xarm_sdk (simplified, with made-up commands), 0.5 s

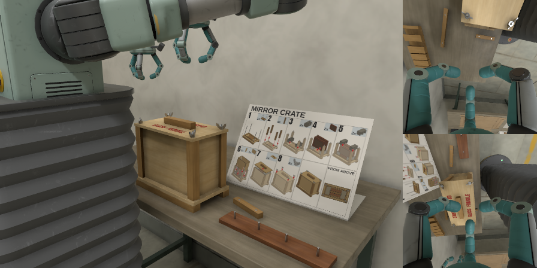R 360 -137 1229, 0 0 -100, -81 59 0, 37, tips 0 -27 132, 23 13 132, -23 13 133. L 464 218 1159, 0 0 -100, -79 -62 -1, 37, tips 0 26 133, 23 -13 133, -23 -13 133. Base. Camera -227 -738 1261, 70 67 -26, 69 -72 -1
right.set_servo_cartesian([360.1, -137.2, 1228.8, -180.0, -0.1, -126.0])
right.set_gripper_position(219)
right.move_thumb(0.0, -26.5, 132.2)
right.move_index(22.6, 13.2, 132.4)
right.move_middle(-22.8, 13.2, 132.7)
left.set_servo_cartesian([463.7, 218.2, 1158.9, -179.7, -0.1, -51.9])
left.set_gripper_position(224)
left.move_thumb(0.0, 26.4, 132.9)
left.move_index(23.5, -13.4, 132.6)
left.move_middle(-23.4, -12.8, 132.8)
base.move(0.0, 0.0, 0.0)

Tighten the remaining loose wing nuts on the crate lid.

finish()
